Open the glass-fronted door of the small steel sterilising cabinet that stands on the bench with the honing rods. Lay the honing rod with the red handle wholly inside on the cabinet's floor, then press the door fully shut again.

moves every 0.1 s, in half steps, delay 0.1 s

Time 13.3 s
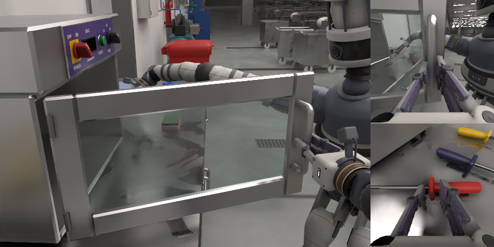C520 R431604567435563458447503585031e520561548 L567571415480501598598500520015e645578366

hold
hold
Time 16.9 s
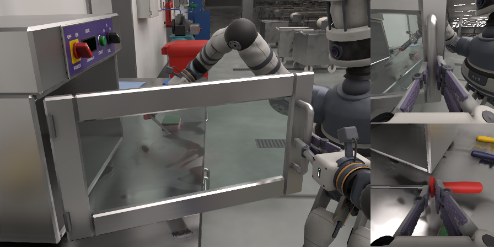C520 R472587526424559472467502594011e547523485 L567571415480501598598500520015e645578366

R497500419497546501500
R497498430495538496500
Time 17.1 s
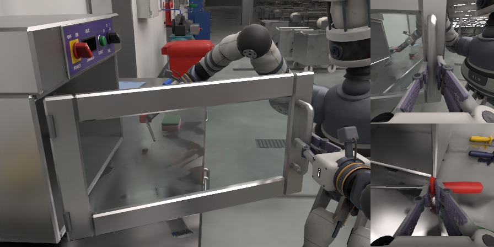C520 R471587517420558485483502599011e556528473 L567571415480501598598500520015e645578366

R490500436493530491500e568490475
R481500437494522489500e551464513
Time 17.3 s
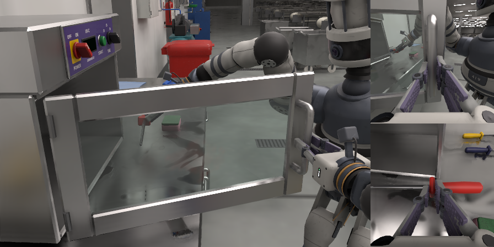C520 R471587511420559495496504600011e563528468 L567571415480501598598500520015e645578366

R481496433495516490500e536462523
R482494420494510493500e528472517
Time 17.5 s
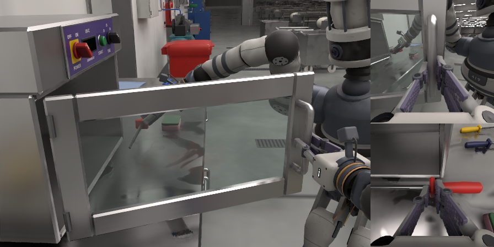C520 R469588504422563500505506600011e567524470 L567571415480501598598500520015e645579366

R485494406493504495500e521480512
R482494390492494499500e512492507
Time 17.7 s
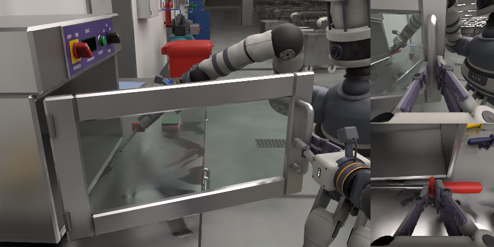C520 R467587496424565502508507599011e569522472 L567571415480501598598500520015e645578366

R473490382491484501500e498502499
R442492400499478504500e465516497
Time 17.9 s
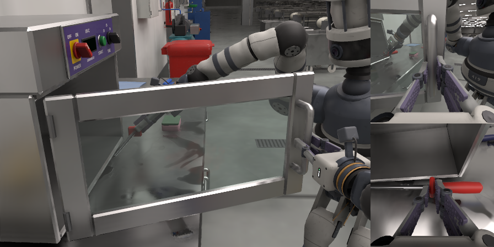C520 R466587485424565498506510599011e569523471 L567571415480501598598500520015e645579366

R406490434510478506500
R380498473512484507500
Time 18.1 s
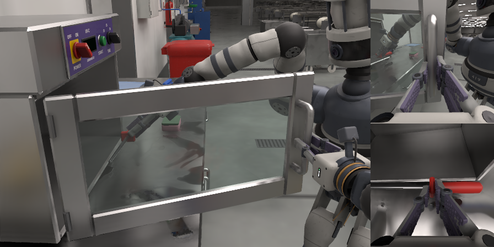C520 R456586474424564493496507600011e563526471 L567571415480501598598500520015e645578366

R376504499508492507500
R397520512504498506500
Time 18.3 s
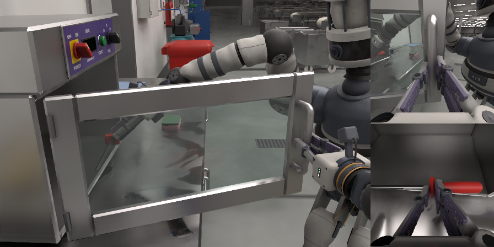C520 R447586473423564492494504600011e553531472 L567571415480501598598500520015e645578366

R427534512503502503500
R460540508
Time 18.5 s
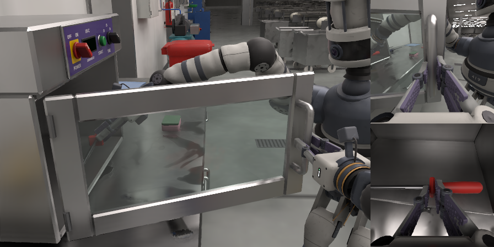C520 R437589474423563493493503600011e545536473 L567571415480501598598500520015e645578366

R485536505
R497528503
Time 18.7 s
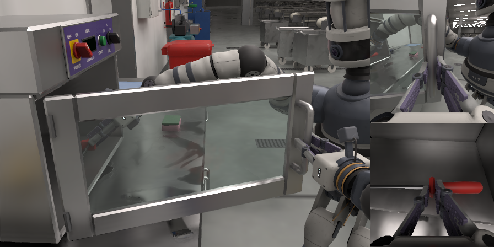C520 R434593475423563493494503600011e543538473 L567571415480501598598500520015e645578366

R500520504500500500517
R500512504
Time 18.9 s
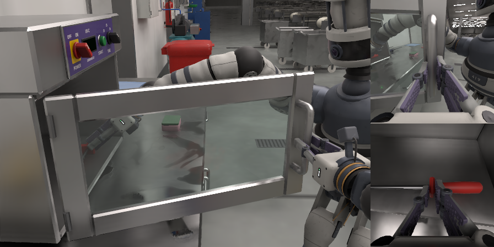C520 R434595475422563493494503600011e542538474 L567571415480501598598500520015e645578366

hold
hold
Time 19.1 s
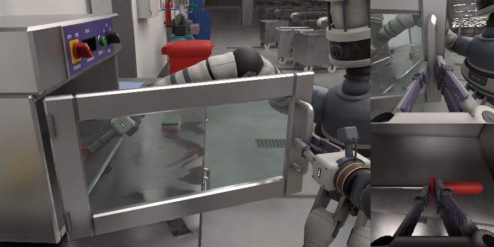C520 R434596475422563493494503600011e542538474 L567571415480501598598500520015e645578366

hold
hold
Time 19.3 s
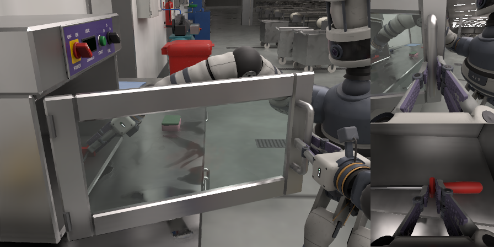C520 R434596475422563493494503600028e542538474 L567571415480501598598500520015e645578366

hold
hold
R513490501
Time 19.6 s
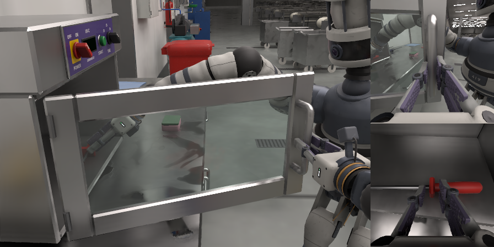C520 R434596475422563493494503600028e542538474 L567571415480501598598500520015e645578366

R528478504
R550460509501498498500
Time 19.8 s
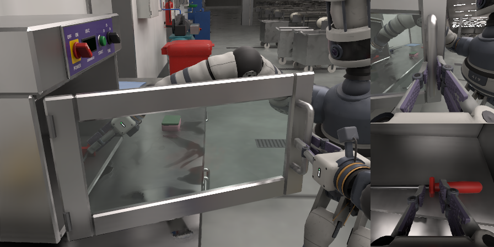C520 R435595475422563493494503600029e544535474 L567571415480501598598500520015e645578366

R563456520507494492500
R570476553521482480500e538462506
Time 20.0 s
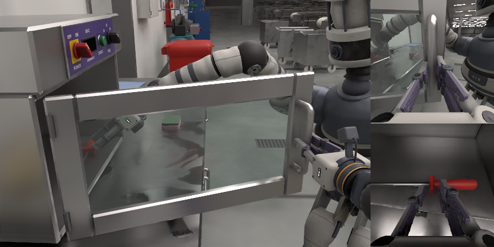C520 R442590477423564493492501600029e550530475 L567571415480501598598500520015e645578366

R569502587535474466500e515472517
R568516612540474458500e501482520
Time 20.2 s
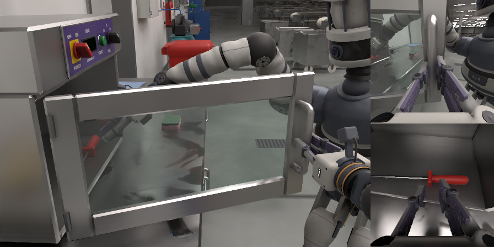C520 R449590484430571494483492598029e552527476 L567571415480501598598500520015e645578366

R567512620543482456500e496490516
R562500627540490462500e491496513
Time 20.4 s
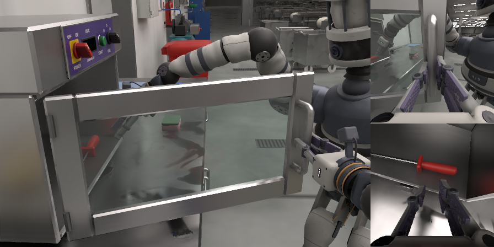C520 R454591493438579498476484596029e552525478 L567571415480501598598500520015e645578366

R549482628538496469500
R534466629533500476500
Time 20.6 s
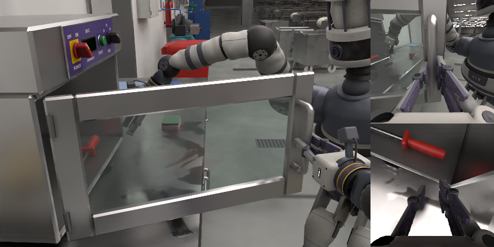C520 R460590505448585507470475592029e551524480 L567571415480501598598500520015e645578366

R521452628531502482500 L500500506
R516438624525502486500 L492500527500502500500
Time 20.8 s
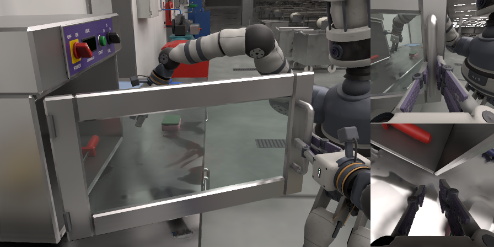C520 R463586518454587516468467589029e549524482 L567571415480501598598500520015e645578366

R517428618521502489500e477496532 L481500555
R521420613516500491500e477500527 L470500583500504500500
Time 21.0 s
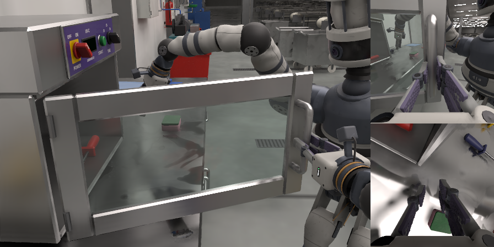C520 R465578533458588524467461586029e548522486 L566571420480501598598500520015e644578366

R523420601509498493500e475504525 L463500597
R523428584503496497500e477502526 L454500602
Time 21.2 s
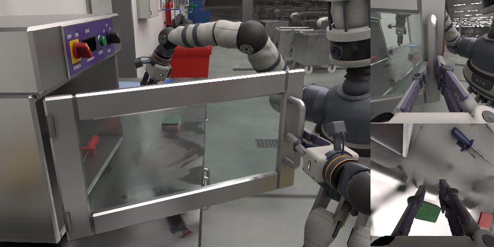C520 R466572540460588526465459584029e545522489 L563571427480501598598500520015e640579367

R520444564501496498500e482502523 L450500603500498500500
R512468537e488502515 L445500599498494499500
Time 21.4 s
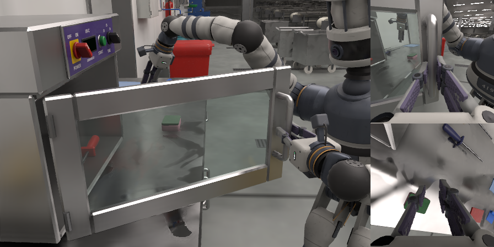C520 R469565548460588526464459584029e544522491 L559571437481501598598500519015e635578369

L439500597498492499500
L434500593500490500500
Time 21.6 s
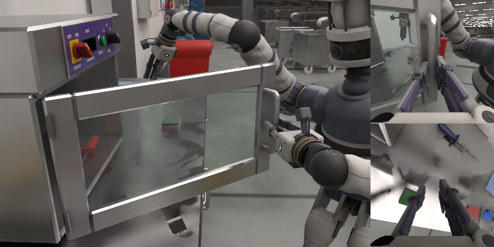C520 R470562551460588525463459584029e543522492 L552571450477502597597500523015e629578371

L430500593500488500500e429500539
L426500587500484500500
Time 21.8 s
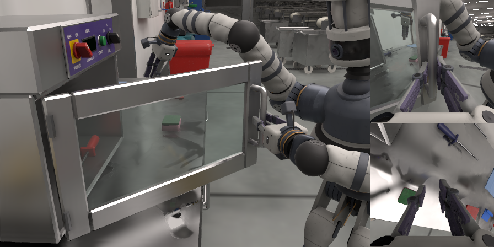C520 R470562551460588526463459583029e543523492 L548571457474502597597500526015e622577375

L420500585500484500500
R500500500 L417500582500482500500
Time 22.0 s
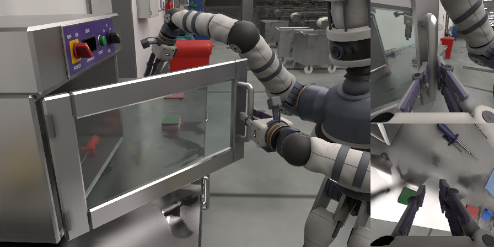C520 R470562551460588526463459583029e543523492 L539571468468502595595500532015e615576379

L413500576500480500500
L410500572500478500500
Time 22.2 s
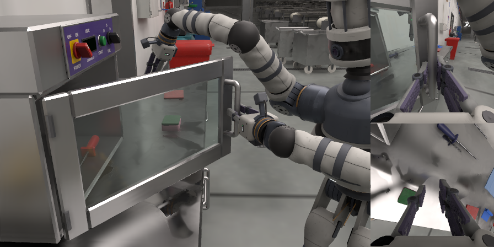C520 R470562551460588526463459583029e543523492 L533571474463502593593500537015e608575385

L408500567500476500500
L403500563500474500500
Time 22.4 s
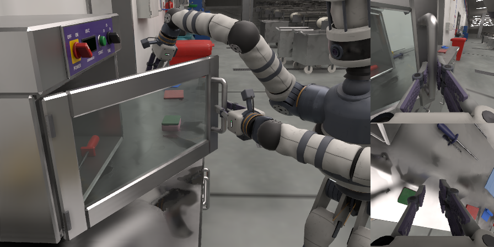C520 R470562551460588526463459583029e543523492 L524571482457502590590500543015e602573392

L400500560500472500500
L398500553500470500500
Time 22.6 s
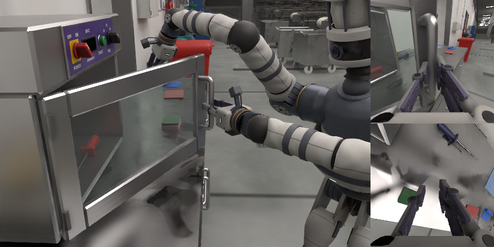C520 R470562551460588526463459583029e543523492 L512571490447502585585500553015e596572400

L403500546500468500500
L418500535500470500500
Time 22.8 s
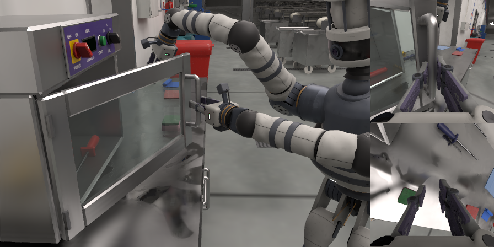C520 R470562551460588526463459583029e543523492 L503571496439502580580500561015e592571409

L437500523499474502535
L464500510501482503500
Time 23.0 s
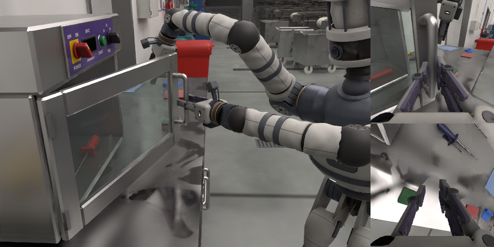C520 R470562551460588526463459583029e543523492 L496571499433502574574500567015e589570416

hold
hold
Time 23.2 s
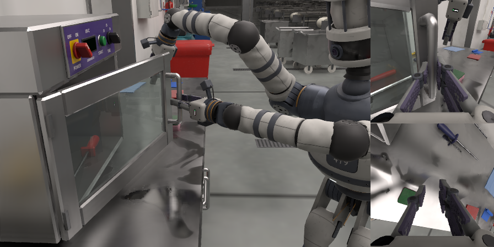C520 R470562551460588526463459583029e543523492 L495571499431502572572500569015e589570417

L497500497500498500500
hold
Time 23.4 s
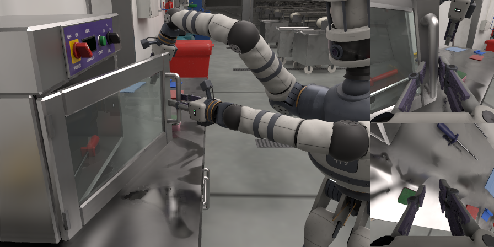C520 R470562551460588526463459583029e543523492 L495571499430502572572500570050e589570417

hold
hold
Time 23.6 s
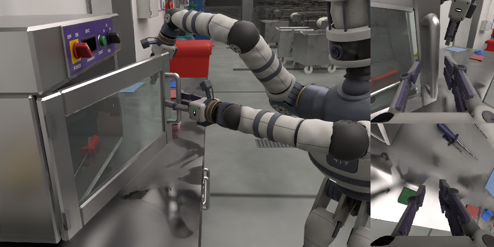C520 R470562551460588526463459583029e543523492 L494571499430502571571500570050e589570417

R518480486509496488494 L517500483
R541460471518492477482 L535500464
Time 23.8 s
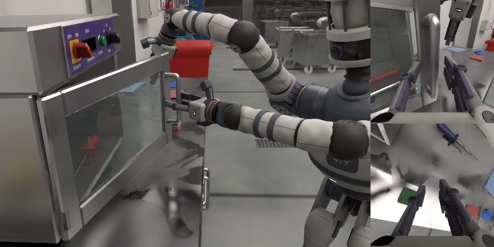C520 R471561551462589527462459583029e543523491 L495571498430502571571500570050e590570416

R563438449525488469500 L551498447
R575430434524486464479 L559498435
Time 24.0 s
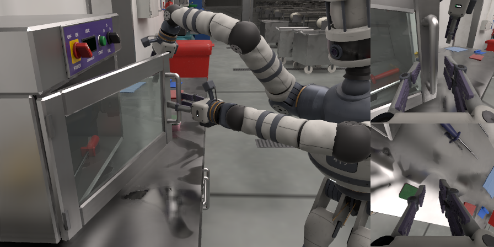C520 R475557548467589531456457579029e546523488 L499571494430502571571500570050e592569408

R580430421519484462500 L572498408
R581436411509484465474 L582500382
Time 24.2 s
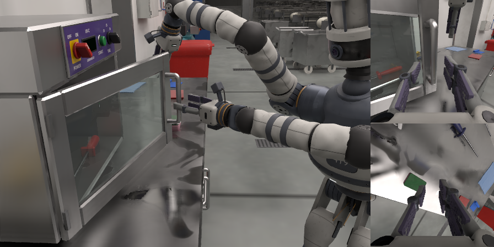C520 R483550541476590537447456573017e550523484 L505571488429502571571500571050e598569399

R576444398499480474500 L585500381
R564456390490472481500e551490475 L574500404
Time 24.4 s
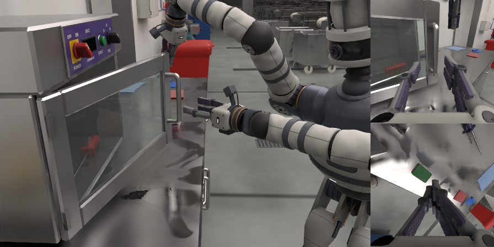C520 R490544532483591539439460568000e555521481 L514571475429502571571500571050e607569387

R537472381483460494500 L545498445
R508486381478450502500 L517500479
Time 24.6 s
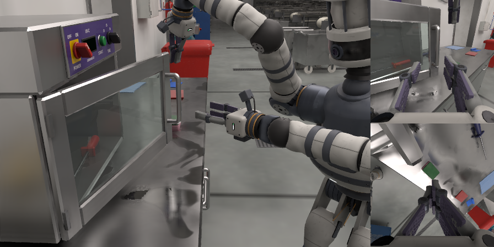C520 R496540521484593534430465563000e560521478 L521571467429501571571500571050e613569381

R480496409480448512500e536492490
R455500450484454520500e510500495
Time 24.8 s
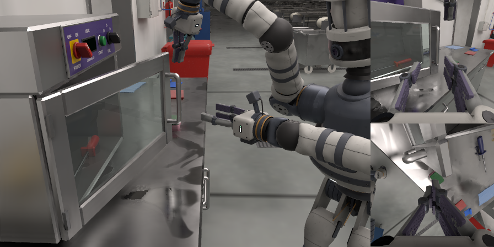C520 R495539508474594521419467549000e565520477 L521571465430502571571500570050e613569381

R424500490490466526500e477510500
R401500513496476528500e450516507
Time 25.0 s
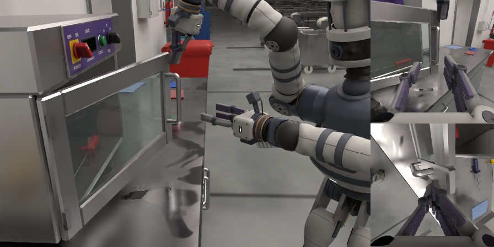C520 R491539506467593515416464541000e563521476 L521571465430502571571500570050e613569381

R387502521500484528500e439520513
R390502518503486527500e446516518
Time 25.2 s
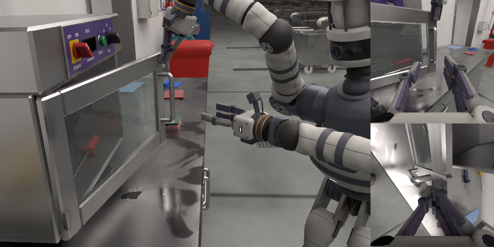C520 R478539508456589511418455535000e557522478 L521571465430502571571500570050e613569381

R410500512501490524500e461512517
R428500509500492522500
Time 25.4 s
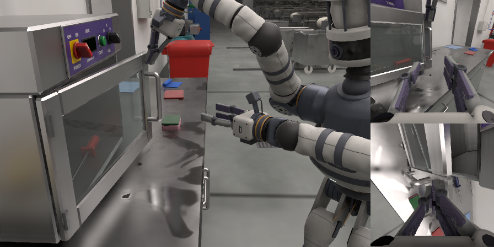C520 R471539509450586510420450532000e552523480 L521571465430502571571500570050e613569381

R447500503500494517500
R461500502499496513500
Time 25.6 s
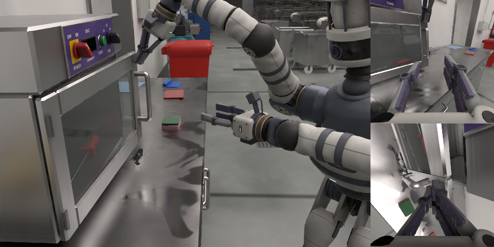C520 R463539510444583509422444530000e550524481 L521571465430502571571500570050e613569381

R470498499501496509500
R476500501502496507500
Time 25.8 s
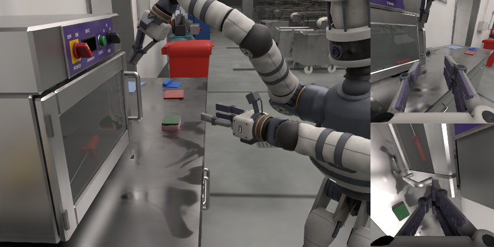C520 R461539510442581508424443529000e549524482 L521571465430502571571500570050e613569381

R483500500500498506500
R487500499
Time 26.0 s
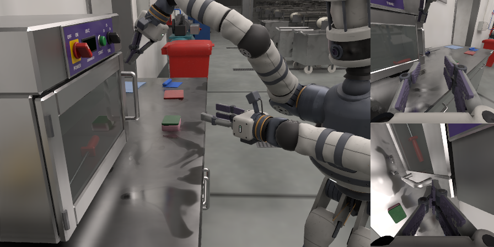C520 R459539510441580508424441528000e548524483 L521571465430502571571500570050e613569381

R489500500500498504500
R489500500
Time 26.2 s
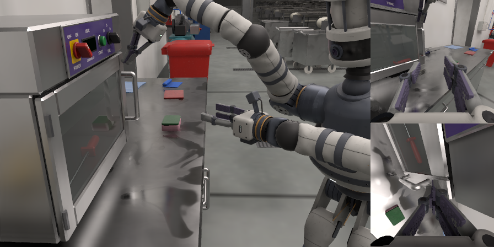C520 R457539510440579508425440528000e548524483 L521571465430502571571500570050e613569381

R489500500500498504500
R491500501
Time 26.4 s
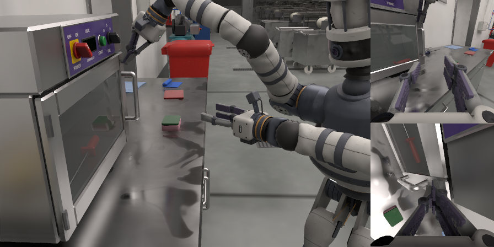C520 R457539510439579507425439527000e548525483 L522570465430502571571500570050e613569381

R491500501
hold
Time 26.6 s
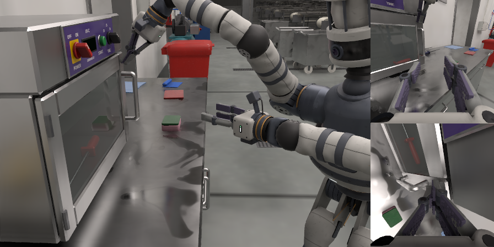C520 R456539510438578507426439527000e548525483 L522570465430502571571500570050e613569381

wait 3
L496502500
hold
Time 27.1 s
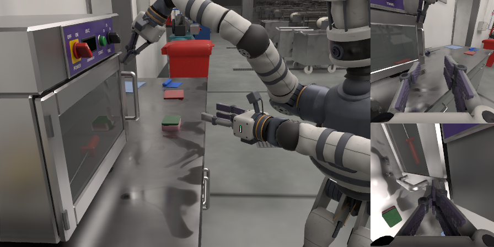C520 R456539510438578507425439527000e547525483 L522570465430502571571500570050e613569381

L496502499
hold
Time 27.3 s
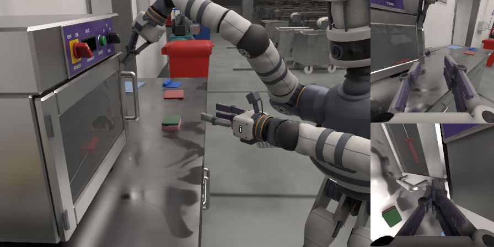C520 R456539510438578507425439527000e547525483 L521571466430502571571500570050e613569381

hold
hold
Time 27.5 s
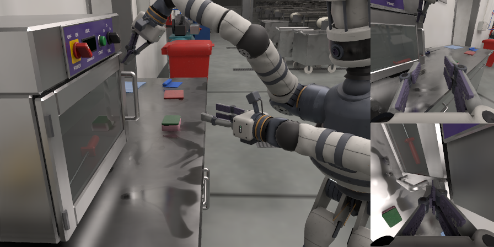C520 R456539510438578507425439527000e547525483 L521571465430502571571500570050e613569381

R507492498
R525484497499500502518
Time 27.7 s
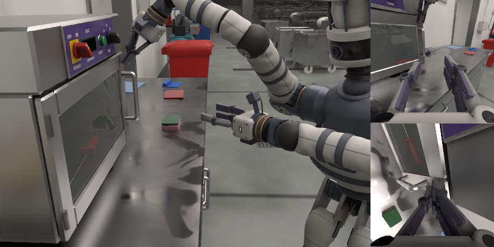C520 R457538510438578507426439527000e548524483 L521571465430502571571500570050e613569381

R549474495
R566468496500502500540e544490476
